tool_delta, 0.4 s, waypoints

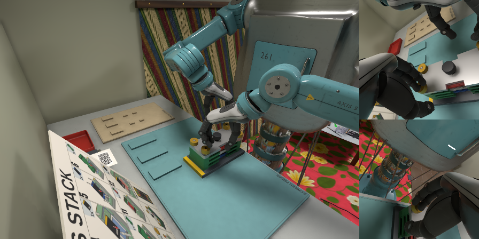R 125 323 543, 0 100 0, 100 0 9, 31, tips 15 24 124, 24 70 126, 7 69 125. L 107 322 404, 0 100 0, 89 0 -45, 31, tips 15 -24 124, 24 -70 125, 6 -69 125. Base. Camera 443, 0 52 86, 100 0 0

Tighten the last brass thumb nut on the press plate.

R490532501500500470500t500501500i500500500 L492467502500499470501t500500500i500500500m500501500
